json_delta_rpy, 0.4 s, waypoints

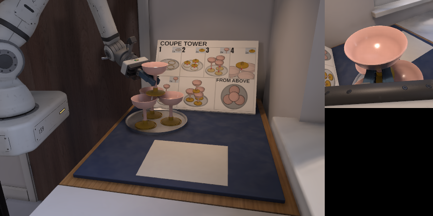R 493 178 167, 72 -56 -41, -62 -79 -1, 11. Camera 582 -761 422, -6 93 -35, 100 6 -2

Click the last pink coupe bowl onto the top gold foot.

{"arm": {"position": {"x": 0.2, "y": 0.3, "z": -2.0}, "rotation": {"roll": -0.3, "pitch": 0.0, "yaw": 0.0}, "grip": 0.26}}
